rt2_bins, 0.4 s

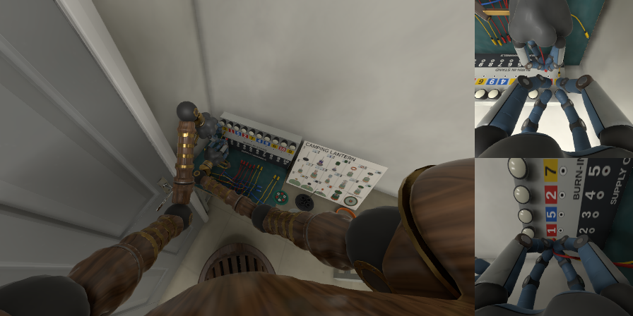R 780 -53 181, 80 -60 1, 43 56 -71, 1, tips 0 -12 174, 10 0 172, 0 8 173, -10 0 173. L 755 2 300, 40 -30 -87, -7 93 -36, 19, tips 0 19 179, 19 0 179, 0 -20 179, -19 0 178. Base. Head -10 54. Camera 109 -12 946, 57 -11 -81, -18 -98 0

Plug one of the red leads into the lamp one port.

0 151 113 114 128 128 128 255 128 128 128 128 128 128 128 128 128 128 128 128 128 128 128 128 128 128 230 128 128 128 128 128 128 128 128 128 128 128 128 128 128 128 128 128
